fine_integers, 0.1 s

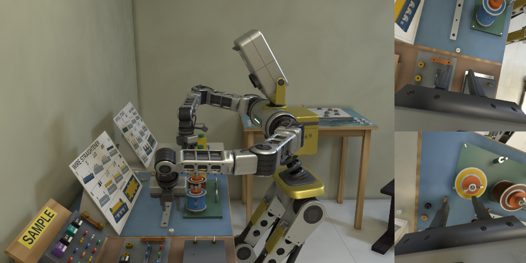R 393 -111 123, -3 -1 -100, -36 93 0, 53. L 501 380 147, -7 -41 -91, -99 17 0, 35. Base. Camera 555 1540 733, -12 -95 -28, -99 13 -2
39289,-11085,12327,5628,-30583,84,5349,50095,37974,14739,17937,-21263,3940,3504,0,0,0

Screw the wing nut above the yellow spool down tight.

38050,-13176,12327,5683,-30839,-18,5349,50091,37984,14738,17942,-21268,3935,3504,7,-6,-1
